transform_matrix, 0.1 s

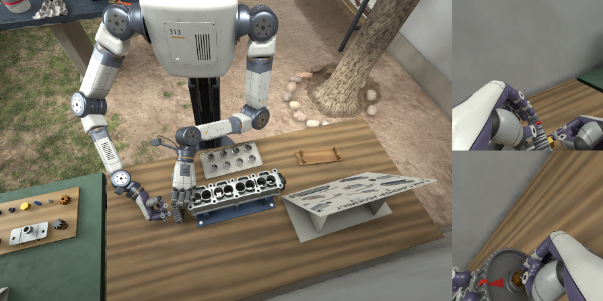R 573 -87 85, -2 99 -12, 87 -5 -49, 0, tips 21 44 80, 16 52 126, 6 44 75, -10 40 66, -23 38 59. L 553 -63 174, 45 -28 -85, -89 -21 -40, 12, tips 15 -33 124, 21 -61 126, 4 -61 125, -12 -62 122, -28 -64 109. Base. Camera 795 109 950, -49 1 -87, 0 100 1
right matrix: 0.487 0.873 -0.016 0.573 0.117 -0.047 0.992 -0.087 0.865 -0.485 -0.125 0.085; gripper: 0.000; thumb: 0.021 0.044 0.080; index: 0.016 0.052 0.126; middle: 0.006 0.044 0.075; ring: -0.010 0.040 0.066; little: -0.023 0.038 0.059
left matrix: 0.064 -0.892 0.448 0.553 -0.936 -0.209 -0.282 -0.063 0.345 -0.401 -0.848 0.174; gripper: 0.012; thumb: 0.015 -0.033 0.124; index: 0.021 -0.061 0.126; middle: 0.004 -0.061 0.125; ring: -0.012 -0.062 0.122; little: -0.028 -0.064 0.109
base: 0.000 0.000 0.000

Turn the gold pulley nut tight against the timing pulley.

right matrix: 0.489 0.872 -0.016 0.566 0.116 -0.047 0.992 -0.089 0.865 -0.487 -0.125 0.077; index: 0.017 0.048 0.125; middle: 0.006 0.043 0.075
left matrix: 0.068 -0.893 0.444 0.556 -0.939 -0.208 -0.275 -0.062 0.338 -0.398 -0.853 0.165; gripper: 0.022; thumb: 0.011 -0.023 0.125; ring: -0.012 -0.061 0.121
